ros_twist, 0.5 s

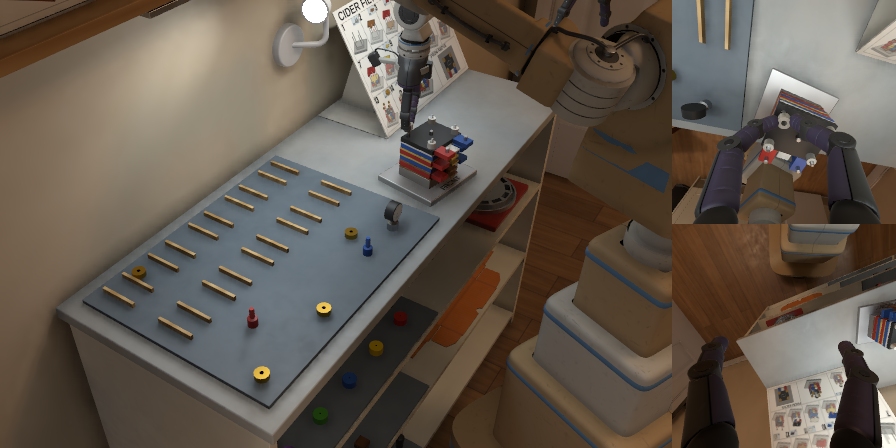R 387 -134 267, 0 0 -100, 0 100 0, 126, tips 0 -74 146, 0 74 147. L 446 246 138, 0 0 -100, 64 -77 0, 11, tips 0 14 145, 0 -13 146. Base. Camera -534 1042 871, 66 -42 -62, -54 -84 0

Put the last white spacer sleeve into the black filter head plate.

right_twist: {linear: {x: 0.000, y: 0.000, z: 0.000}, angular: {x: 0.00, y: 0.00, z: 0.00}}
right_gripper: {position: 0.126}
right_thumb: {thumb_x: 0.000, thumb_y: 0.000, thumb_z: 0.000}
right_index: {index_x: 0.000, index_y: 0.000, index_z: 0.000}
left_twist: {linear: {x: 0.000, y: 0.000, z: -0.035}, angular: {x: 0.00, y: 0.00, z: 0.00}}
left_gripper: {position: 0.000}
left_thumb: {thumb_x: 0.000, thumb_y: 0.006, thumb_z: 0.002}
left_index: {index_x: 0.000, index_y: -0.009, index_z: 0.003}
cmd_vel: {linear: {x: 0.000, y: 0.000}, angular: {z: 0.000}}
